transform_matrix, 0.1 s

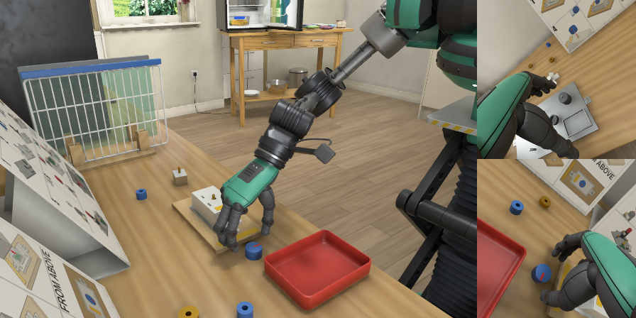R 547 -164 36, -1 1 -100, 100 -1 -1, 56, tips 15 11 124, 24 82 125, 7 82 125, -10 42 60, -22 40 54. L 456 247 209, 0 0 -100, -100 0 0, 96, tips 15 12 123, 21 -106 124, 4 -106 125, -13 -107 122, -28 -104 102. Base. Camera 849 259 420, -51 -76 -41, -83 56 -2
right matrix: 0.011 1.000 -0.008 0.547 1.000 -0.011 0.006 -0.164 0.006 -0.008 -1.000 0.036; gripper: 0.056; thumb: 0.015 0.011 0.124; index: 0.024 0.082 0.125; middle: 0.007 0.082 0.125; ring: -0.010 0.042 0.060; little: -0.022 0.040 0.054
left matrix: -0.002 -1.000 0.001 0.456 -1.000 0.002 -0.003 0.247 0.003 -0.001 -1.000 0.209; gripper: 0.096; thumb: 0.015 0.012 0.123; index: 0.021 -0.106 0.124; middle: 0.004 -0.106 0.125; ring: -0.013 -0.107 0.122; little: -0.028 -0.104 0.102
base: 0.000 0.000 0.000

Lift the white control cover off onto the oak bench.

right matrix: 0.012 1.000 -0.010 0.546 1.000 -0.011 0.008 -0.210 0.007 -0.010 -1.000 0.058; gripper: 0.083; thumb: 0.015 -0.006 0.124; index: 0.024 0.097 0.125; middle: 0.007 0.097 0.125; ring: -0.010 0.041 0.063; little: -0.022 0.040 0.057
left matrix: -0.002 -1.000 0.001 0.456 -1.000 0.002 -0.003 0.247 0.003 -0.001 -1.000 0.210
